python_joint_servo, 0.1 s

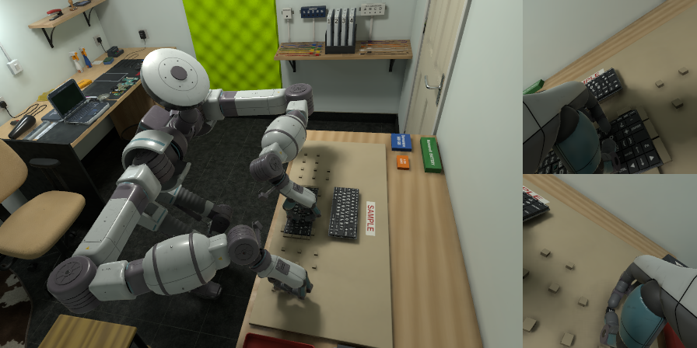R joints 143 92 -102 119 69 -63 38, 646 -522 20, 0 0 -100, 99 -13 0, 0, tips 24 42 133, 27 72 135, 8 54 89. L joints 130 5 -89 106 59 -98 102, 643 -239 27, -2 -1 -100, -100 -6 2, 4, tips 24 -40 133, 26 -76 135, 9 -54 86. Torso joints 269. Camera 779 -1047 964, -24 72 -65, 97 21 -11
right.servo_j([2.490, 1.612, -1.782, 2.069, 1.212, -1.107, 0.663])
right.gripper.move(0.000)
right.move_thumb(0.024, 0.042, 0.133)
right.move_index(0.027, 0.072, 0.135)
right.move_middle(0.008, 0.054, 0.089)
left.servo_j([2.277, 0.087, -1.558, 1.852, 1.024, -1.715, 1.785])
left.gripper.move(0.004)
left.move_thumb(0.024, -0.040, 0.133)
left.move_index(0.026, -0.076, 0.135)
left.move_middle(0.009, -0.054, 0.086)
torso.move(0.269)

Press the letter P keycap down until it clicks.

right.move_thumb(0.025, 0.047, 0.131)
right.move_index(0.028, 0.068, 0.133)
right.move_middle(0.008, 0.054, 0.085)
left.servo_j([2.269, 0.091, -1.533, 1.864, 1.067, -1.734, 1.785])
left.move_middle(0.009, -0.054, 0.091)
